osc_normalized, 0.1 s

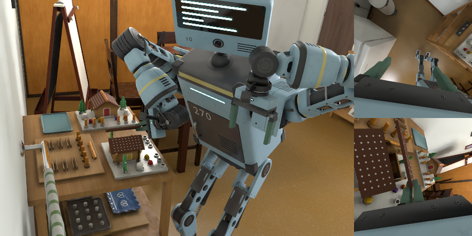R 346 -162 116, 7 -85 -53, -22 -53 82, 6. L 316 295 290, 0 0 -100, 0 -100 0, 110. Base. Camera 1106 756 740, -65 -62 -43, -72 69 8

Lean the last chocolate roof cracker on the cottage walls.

[0.003, -0.007, -0.018, 0.000, 0.000, 0.000, 0.88, 0.000, 0.000, 0.000, 0.000, 0.000, 0.000, -1.00, 0.000, 0.000, 0.000]
